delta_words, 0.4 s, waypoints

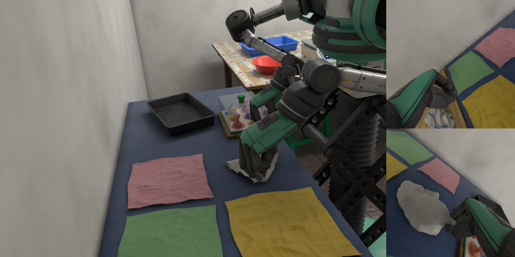R 180 508 999, 0 100 -1, -100 0 -4, 0, tips 16 36 125, 22 50 126, 4 48 126, -12 47 122, -27 48 110. L 90 384 553, -1 100 1, 100 1 7, 0, tips 15 -42 124, 24 -50 125, 6 -50 125, -10 -42 60, -22 -41 55. Base. Camera 608, -5 44 90, 99 11 0

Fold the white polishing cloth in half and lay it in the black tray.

R right 15 down 25 away 26 tipaway 0t501512496i499493497m501496497r500501500l500500500 L right 0t500498499i500501500m500501499r500500500l500500500 B500500500
